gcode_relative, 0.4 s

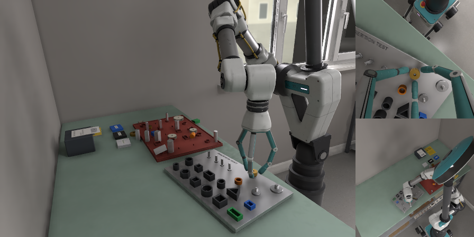R 399 156 877, 0 0 -100, -24 97 0, 32, tips 0 -22 199, 20 11 200, -20 12 199. Base. Camera 806 703 1301, -28 -90 -34, -95 31 -5

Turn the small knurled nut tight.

G91 G1 X0.3 Y-0.3 Z-0.7 A0.1 B0.0 C35.2 S32.7
